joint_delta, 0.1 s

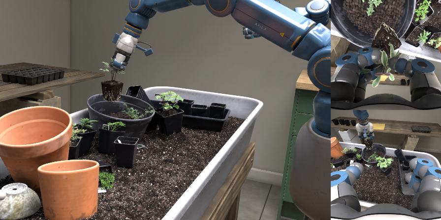R joints 11 31 51 126 9 -21 43, 448 146 406, 55 77 -31, 81 -59 -4, 78, tips 0 -51 116, 15 49 117, -15 49 117. L joints 27 47 -1 48 -34 62 -40, 572 570 264, 13 34 -93, -93 36 0, 9, tips 0 16 107, 17 -16 110, -15 -15 109. Torso joints 222. Camera -673 929 455, 89 -39 -25, -39 -92 6

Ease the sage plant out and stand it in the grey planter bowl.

R500500500501500500500501t500500500i500501500m500500500 L521510521502503469428491t500498498i499502499m501501500
